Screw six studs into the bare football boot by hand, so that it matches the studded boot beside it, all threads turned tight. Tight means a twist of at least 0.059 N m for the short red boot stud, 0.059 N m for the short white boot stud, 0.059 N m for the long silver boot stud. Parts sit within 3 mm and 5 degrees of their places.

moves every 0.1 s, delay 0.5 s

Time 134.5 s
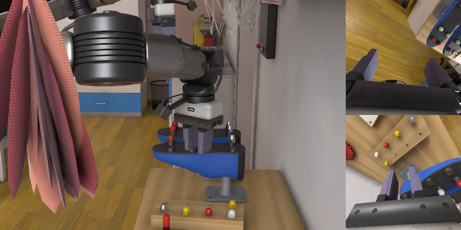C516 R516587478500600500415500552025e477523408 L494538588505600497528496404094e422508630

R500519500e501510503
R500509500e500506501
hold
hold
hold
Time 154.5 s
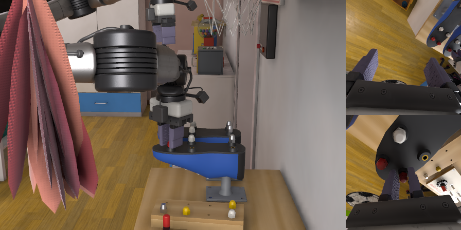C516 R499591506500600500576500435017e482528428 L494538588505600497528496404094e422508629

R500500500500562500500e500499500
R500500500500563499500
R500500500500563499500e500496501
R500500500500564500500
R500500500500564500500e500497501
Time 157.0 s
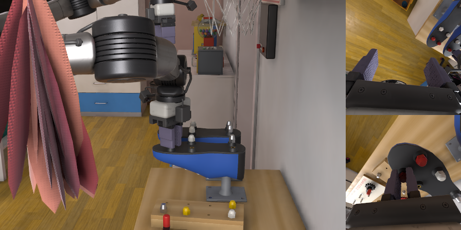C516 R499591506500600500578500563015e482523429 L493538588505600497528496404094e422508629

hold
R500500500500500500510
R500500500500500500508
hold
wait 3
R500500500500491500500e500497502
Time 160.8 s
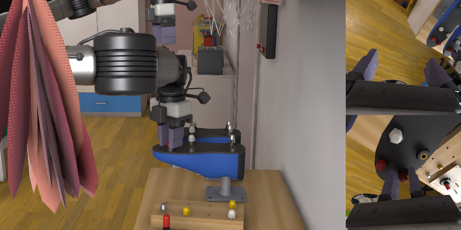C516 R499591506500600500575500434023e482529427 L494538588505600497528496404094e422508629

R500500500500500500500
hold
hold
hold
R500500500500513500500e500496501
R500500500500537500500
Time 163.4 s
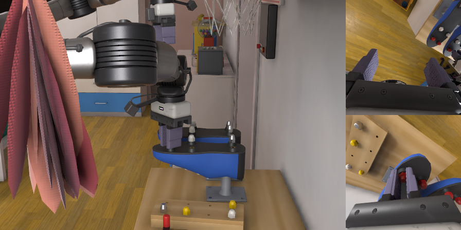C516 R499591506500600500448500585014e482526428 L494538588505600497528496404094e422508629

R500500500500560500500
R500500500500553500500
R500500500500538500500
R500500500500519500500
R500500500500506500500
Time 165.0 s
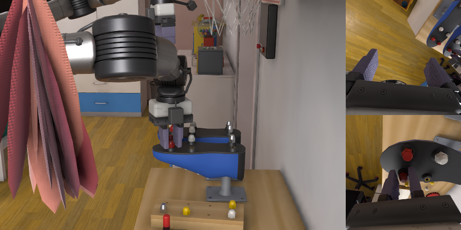C516 R499591506500600500595500532022e482523429 L494538588505600497528496404094e422508629

R500500500500437500500
R500500500500436500500
R500500500500437500500e500502499
R500500500500437500500
R500500500500437500500
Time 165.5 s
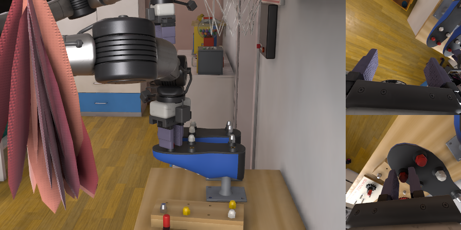C516 R499591506500600500546500589022e482524428 L494538588505600497528496404094e422508629

R500501500500437500500e500503499
R500500500500436500500
R500500500500436500500e500500500
R501500500500437500500
R501500500500437499500
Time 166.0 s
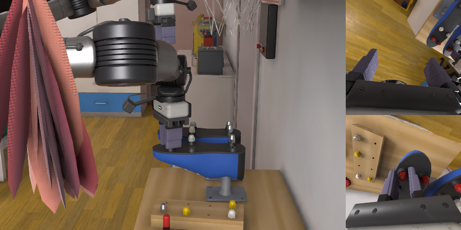C516 R499591506500600500441500580022e482526428 L494538588505600497528496404094e422508629

R500500500500437499500e500500500
R499500500500437500500
R500500500500437500500
R500500500500437500500e500501500
R500500500500436500500
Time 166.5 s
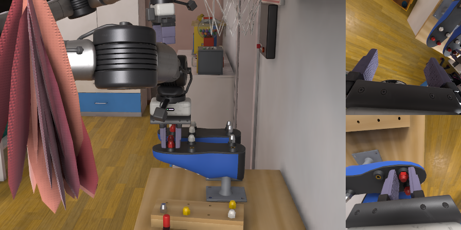C516 R499591506500600500400500493022e482526428 L494538588505600497528496404094e422508630

R500500500500436500500
R500500500500437500500e500502499
R500500500500437500500
R500500500500437500500
R500501500500450500500e500502500
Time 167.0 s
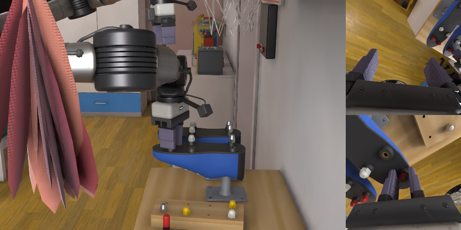C516 R499591506500600500473500404022e482527427 L494538588505600497528496404094e422508629

R500500500500473500500
hold
hold
hold
R500500500500500500488
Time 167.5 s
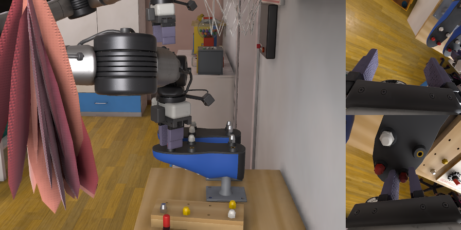C516 R499591506500600500571500429022e482529427 L494538588505600497528496404094e422508629

hold
hold
hold
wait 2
R500500500500514500500
R500500500500538500500e500496501
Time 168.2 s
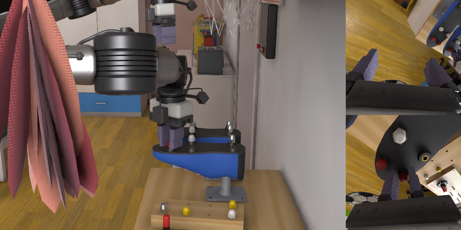C516 R499591506500600500576500435018e482529427 L494538588505600497528496404094e422508629

R500500500500556500500
R500500500500562500500
R500500500500563500500
R500500500500563500500e500496501
R500500500500563500500
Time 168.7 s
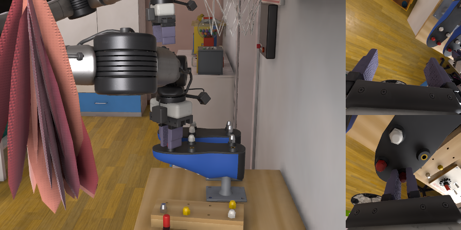C516 R499591506500600500566500425015e482529427 L494538588505600497528496404094e422508629

R500500500500564500500
R500500500500564500500
R500500500500563500500e500497501
R500500500500563500500
R500500501500564500500
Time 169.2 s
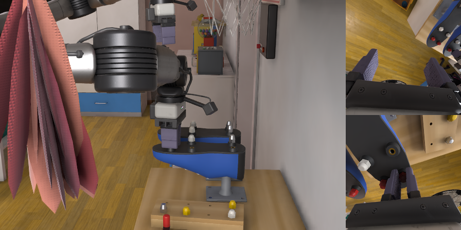C516 R499591506500600500464500407014e482528427 L494538588505600497528496404094e422508629

R500500501500564500500e500496502
R500500501500563500500
R500500500500563500500
R500500500500564500500e500498501
R500500500500564500500
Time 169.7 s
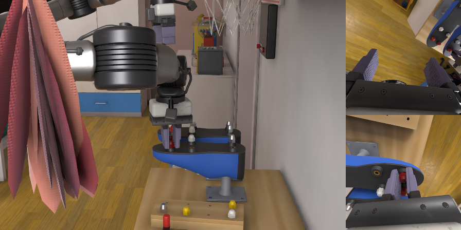C516 R499591505500600500400500502014e482527428 L494538588505600497528496404094e422508629

R500500500500564500500e500496502
R500500500500557500500
R500500500500546500500
R500500500500530500500
R501500500500515500500
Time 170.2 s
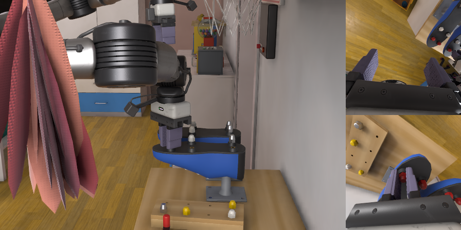C516 R499591506500600500458500591014e482525428 L493538588505600497528496404094e422508629

hold
R501500500500502500500
hold
hold
R501500500500501500510
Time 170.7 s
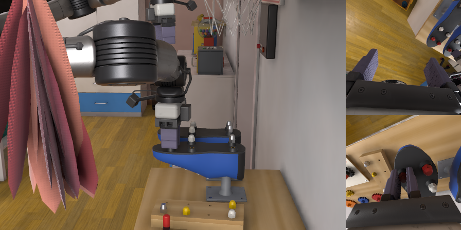C516 R499591506500600500524500597015e482525428 L493538588505600497528496404094e422508629

hold
hold
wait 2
R499500500
R500495500500493500500
R501487499500481500500e499491498
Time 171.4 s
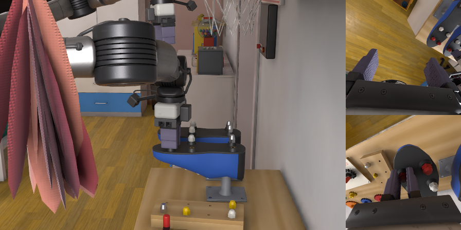C516 R499591506500600500525500597025e482525428 L494538588505600497528496404094e422508629

R508482491500471500500e498489492
R518483478500467500500e497493483
R528489466500466500500e496498476
R532495461500467500500
R534499459500467500500
R534501460500467500500
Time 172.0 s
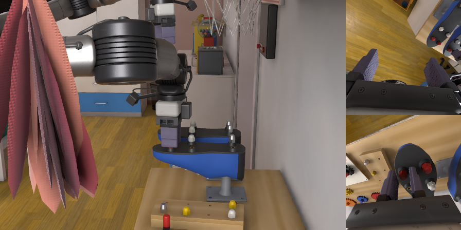C516 R499588505500600500509500600025e481522427 L493538588505600497528496404094e422508629

R534503459500466500500
R533506460500466500500e495506483
R531515464500467500500e497510489
R526528469500467499500e500516495
R519539478500470499500
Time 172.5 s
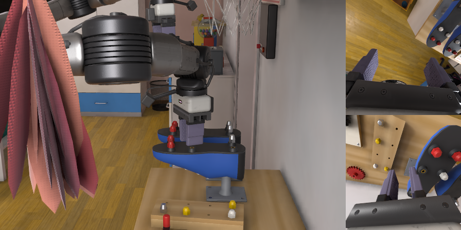C516 R514584488500600500452500588025e479524414 L494538588505600497528496404094e422508629

R511546487499477499500
R504542495499486500500
R501532499500494500500
R500519500
hold
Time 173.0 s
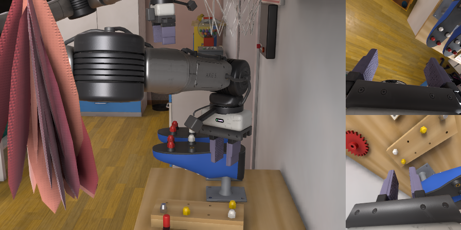C516 R530592470500600500412500547025e478531409 L494538588505600497528496404094e422509629

R500502500
hold
hold
R500505501
R500511500
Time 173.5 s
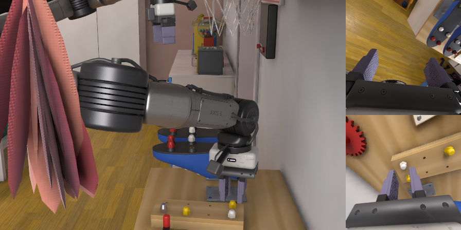C516 R532608467500600500405500531025e478539410 L494538588505600497528496404094e422508629

R500517500
R500518500e500507504
R500516500e501505505
R500511500
R500506500
hold
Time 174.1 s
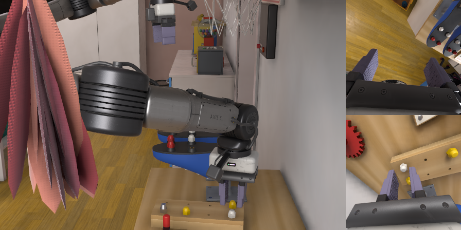C516 R532611468500600500405500531025e478540411 L494538588505600497528496404094e422509629

hold
R500500500500500500475
hold
hold
hold
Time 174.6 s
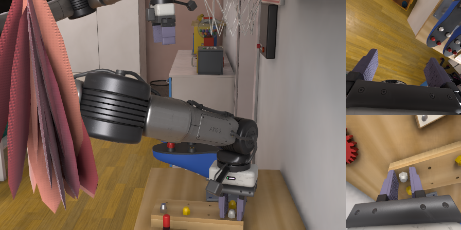C516 R532617468500600500405500531025e478543413 L494538588505600497528496404094e422508629

hold
hold
R500498500
R500491500
R500481500
R501468500
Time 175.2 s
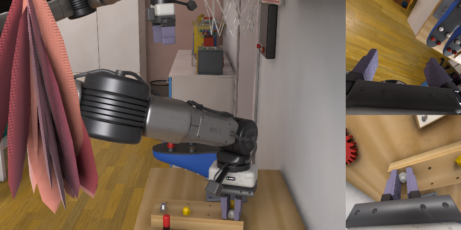C516 R532618468500600500405500531014e478543413 L494538588505600497528496404094e422508629

R500459500500497500500
R500454500500486500500
R500455500500474500500e499476494
R500457501500462500500e499476497 Le500499500
R498462504500454500500e499480498
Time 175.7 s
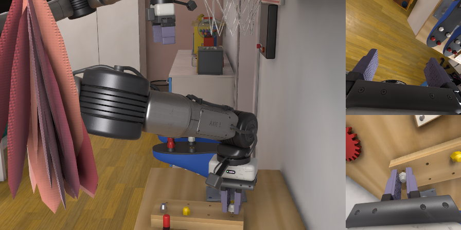C516 R532612468500600500405500531014e478541412 L493538588505600497528496404094e422508629

R492475515500451500500e501488504
R486486526500450500500
R482496534499450500500
R481499536500450500500
R481501536500450500500e505500518
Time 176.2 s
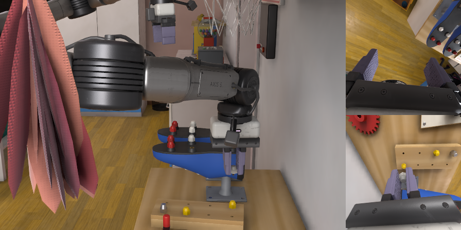C516 R532588468500600500402500482014e478528408 L494538588505600497528496404094e422508630

R481501536500450500500e505498520
R482500535500451500500e505500521
R482500535500451500500e505501523
R483500533500451500500e504503521
R484500529500450500500e503501519
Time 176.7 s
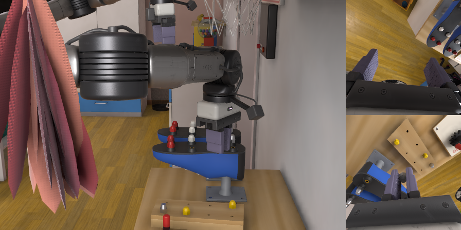C516 R524585482500600500444500417014e479527413 L494538588505600497528496404094e422508629

R488500521500450501500e502502514
R492500514500454500500e501501509
R496499507501470500500
R499500502500488500500
hold
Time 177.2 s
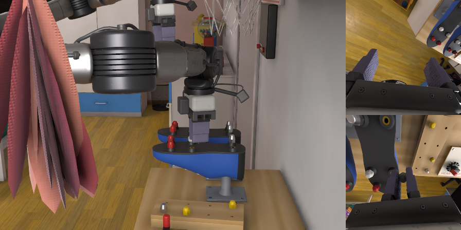C516 R514585499500600500528500404014e481527424 L493538588505600497528496404094e422508629

hold
R500504500500500500500
R500508500
R500510500
R500509500
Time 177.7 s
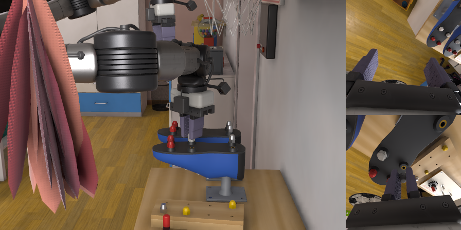C516 R511585504500600500573500432014e482528429 L494538588505600497528496404094e422508629

R500508500
R500506500
R500504500
R500502500
R500502500
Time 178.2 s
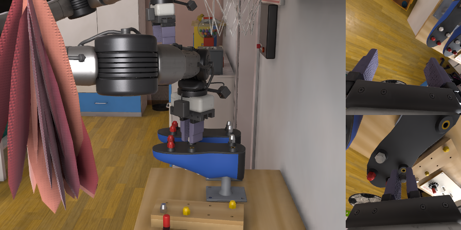C516 R512588505500600500573500432014e482530429 L494538588505600497528496404094e422508629

hold
R500501500
hold
hold
R500501500500525500500
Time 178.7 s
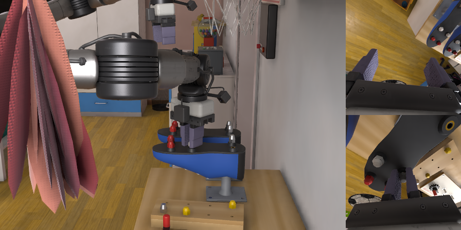C516 R512590504500600500573500432014e482531429 L494538588505600497528496404094e422508629

R500501500500550500500e500499501
R500501500500562500500
R500501500500563500500e500497501
R500501500500563500500
R500501500500563500500
R500501500500564500500e500498501
R500501500500564500500
R500501500500563500500
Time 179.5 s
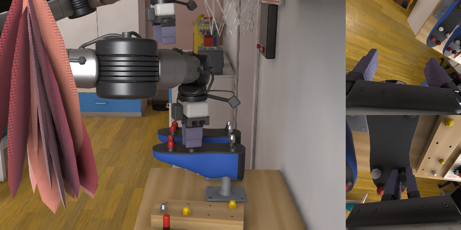C516 R512590504500600500505500400014e482530429 L494538588505600497528496404094e422508629

R500501500500563500500e500497501
R500501500500564500500
R500501500500564500500
R500501500500564500500e500497501
R500501500500563500500
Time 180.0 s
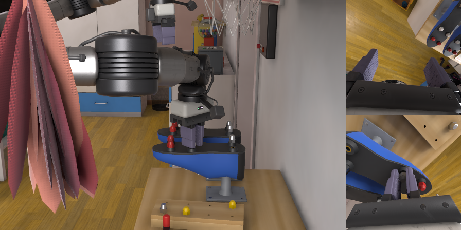C516 R512590504500600500413500451014e482530429 L494538588505600497528496404094e422508629

R500501501500563500500
R500501501500563500500e500499501
R500501500500563500500
R500501500500563500500
R500501500500563500500e500497501
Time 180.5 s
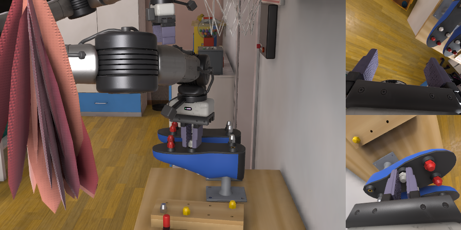C516 R511590504500600500418500558014e482528430 L494538588505600497528496404094e422508629

R501501500500564500500
R501501500500564500500
R501501500500563500500e500495502
R501501500500563500500
R500501500500559500500
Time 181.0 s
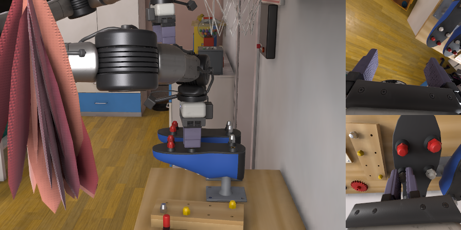C516 R511590504500600500504500600014e482528430 L494538588505600497528496404094e422508629

R500501500500539500500
hold
hold
hold
R500501500500500500510
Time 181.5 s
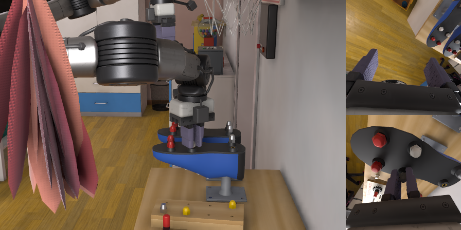C516 R511590504500600500595500531014e482525431 L494538588505600497528496404094e422508629

R500501500500500500508
hold
hold
R500499500500490500500
R500499500500473500500
R500499500500456500500e500500500
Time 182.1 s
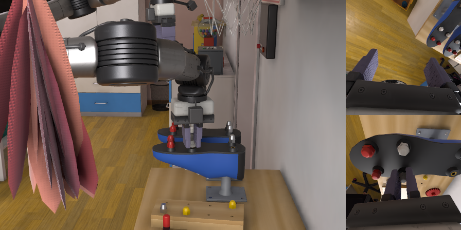C516 R511590504500600500599500517018e482525431 L494538588505600497528496404094e422508629

R500500500500444500500
R500499500500439500500
R500500500500437500500e500503499
R500500500500436500500
R500500500500436500500e500501500
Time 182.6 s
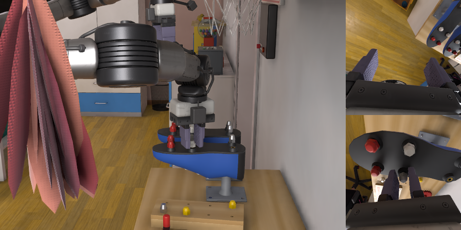C516 R511590504500600500587500548022e482526430 L494538588505600497528496404094e422508629

R500500500500437500500
R500500500500437500500
R500500500500436500500e500502499
R500501500500436500500
R501500500500436500500
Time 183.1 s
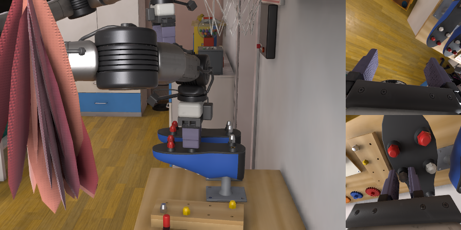C516 R511590504500600500496500600022e482527430 L494538588505600497528496404094e422508629

R500501500500437500500e500502500
R500500500500437500500
R500500500500437500500
R500499500500436500500e500500500
R500500500500436499500
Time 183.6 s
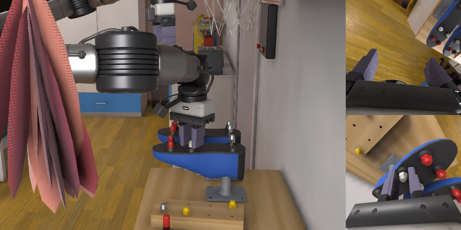C516 R512590504500600500414500550022e482528430 L494538588505600497528496404094e422508629

R500500500500436499500
R500501500500437500500e500502500
R500500500500437500500
R500499500500437500500
R500500500500437500500e499501499
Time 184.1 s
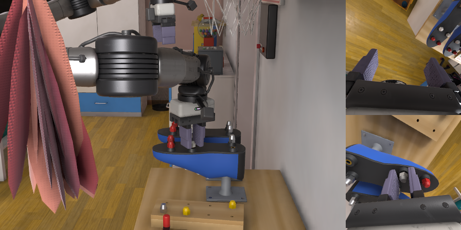C516 R512590504500600500417500444022e482530429 L494538588505600497528496404094e422508629

R500500500500437500500
R500500500500450500500
R500500500500474500500
R500500500500492500500
hold
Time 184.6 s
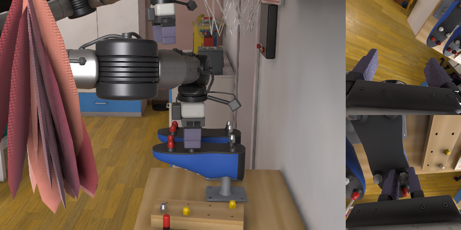C516 R512590504500600500524500403022e482531429 L494538588505600497528496404094e422508629

hold
R500500500500501500489
hold
hold
hold
